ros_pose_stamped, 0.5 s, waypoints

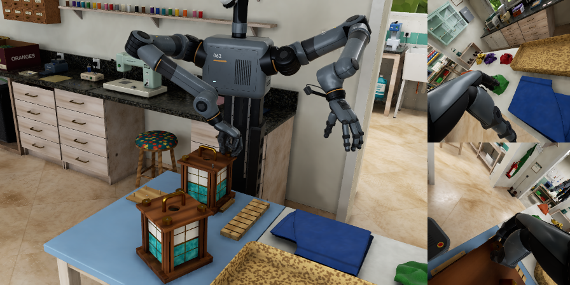R 382 78 203, 2 -3 -100, -25 97 -3, 19, tips 17 27 123, 25 63 124, 6 63 124, -14 43 57. L 452 474 339, -1 0 -100, -71 -70 1, 96, tips 17 13 122, 29 -106 123, 6 -107 125, -18 -107 121. Base. Camera 1789 485 824, -88 -29 -37, -33 94 3
right_pose: {position: {x: 0.3823, y: 0.0779, z: 0.2029}, orientation: {x: -0.125, y: 0.992, z: -0.016, w: 0.006}}
right_gripper: {position: 0.0193}
right_thumb: {thumb_x: 0.0167, thumb_y: 0.0269, thumb_z: 0.1233}
right_index: {index_x: 0.0250, index_y: 0.0628, index_z: 0.1243}
right_middle: {middle_x: 0.0056, middle_y: 0.0626, middle_z: 0.1239}
right_ring: {ring_x: -0.0136, ring_y: 0.0429, ring_z: 0.0567}
left_pose: {position: {x: 0.4517, y: 0.4740, z: 0.3388}, orientation: {x: 0.922, y: -0.387, z: -0.005, w: 0.003}}
left_gripper: {position: 0.0960}
left_thumb: {thumb_x: 0.0169, thumb_y: 0.0127, thumb_z: 0.1219}
left_index: {index_x: 0.0291, index_y: -0.1060, index_z: 0.1235}
left_middle: {middle_x: 0.0056, middle_y: -0.1069, middle_z: 0.1246}
left_ring: {ring_x: -0.0180, ring_y: -0.1070, ring_z: 0.1210}
base: {forward: 0.0000, left: 0.0000, turn_left: 0.000}

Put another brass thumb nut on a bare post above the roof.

right_pose: {position: {x: 0.3820, y: 0.0789, z: 0.2015}, orientation: {x: 0.221, y: 0.975, z: -0.014, w: 0.002}}
right_gripper: {position: 0.0048}
right_thumb: {thumb_x: 0.0181, thumb_y: 0.0352, thumb_z: 0.1216}
right_index: {index_x: 0.0249, index_y: 0.0595, index_z: 0.1243}
right_middle: {middle_x: 0.0056, middle_y: 0.0583, middle_z: 0.1227}
right_ring: {ring_x: -0.0135, ring_y: 0.0430, ring_z: 0.0567}
left_pose: {position: {x: 0.4517, y: 0.4747, z: 0.3398}, orientation: {x: 0.922, y: -0.387, z: 0.002, w: 0.005}}
left_thumb: {thumb_x: 0.0168, thumb_y: 0.0126, thumb_z: 0.1220}
base: {forward: 0.0000, left: 0.0000, turn_left: 0.001}
